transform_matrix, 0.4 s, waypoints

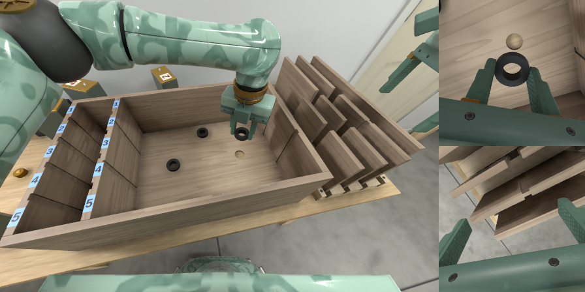R 451 -381 237, 0 1 -100, 100 -6 0, 110. L 478 -63 119, -1 0 -100, -39 -92 0, 40. Base. Head 0 54. Camera 195 -1 451, 58 0 -81, 0 -100 0
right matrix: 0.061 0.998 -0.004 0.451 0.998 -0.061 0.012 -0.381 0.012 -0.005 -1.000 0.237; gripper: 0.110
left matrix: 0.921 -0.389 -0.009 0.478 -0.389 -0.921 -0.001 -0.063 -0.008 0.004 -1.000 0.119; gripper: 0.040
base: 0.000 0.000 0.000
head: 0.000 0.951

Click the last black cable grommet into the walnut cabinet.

right matrix: 0.061 0.998 -0.004 0.451 0.998 -0.061 0.013 -0.381 0.012 -0.005 -1.000 0.237
left matrix: 0.888 -0.460 -0.008 0.478 -0.460 -0.888 -0.011 -0.069 -0.002 0.014 -1.000 0.066; gripper: 0.030
head: -0.008 0.952
